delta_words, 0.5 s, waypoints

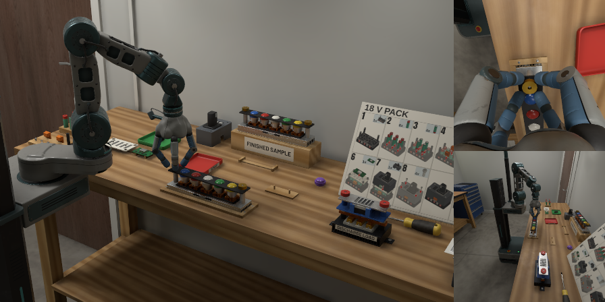R -164 781 1710, 0 100 0, 100 0 9, 31, tips 0 -25 157, 25 0 157, 0 25 157, -25 0 158. Base. Camera 875, 0 40 92, 100 0 0

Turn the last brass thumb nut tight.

R up 1 ccw 64 open 1t500500500i500500500m500499500r501500500 B500500500
